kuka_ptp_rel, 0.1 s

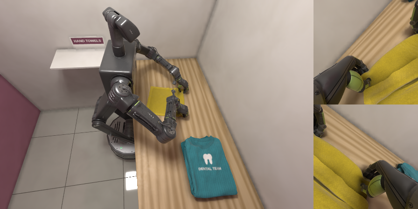R joints 62 32 -97 107 22 -73 92, 457 -76 17, 0 4 -100, 100 -2 0, 22, tips 15 32 123, 21 69 125, 4 69 125, -13 69 121, -28 70 109. L joints 34 40 -57 104 25 -62 46, 491 151 17, 0 -3 -100, -98 20 -1, 20, tips 16 -34 122, 21 -68 125, 4 -69 125, -13 -68 122, -28 -70 110. Torso joints 462. Base. Camera 182 -688 1020, 7 56 -82, 100 -1 7

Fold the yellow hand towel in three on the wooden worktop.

R: PTP_REL {A1 0.02, A2 -0.02, A3 0.02, A4 0.09, A5 0.02, A6 -0.11, A7 0.02}
R: GRIP(32.2)
R: SET_thumb({thumb_x 0.4, thumb_y 2.9, thumb_z -0.3})
R: SET_ring({ring_x 0.0, ring_y -2.7, ring_z 0.0})
R: SET_little({little_x 0.0, little_y -2.2, little_z 0.0})
L: GRIP(33.6)
L: SET_thumb({thumb_x -0.5, thumb_y 1.1, thumb_z 0.2})
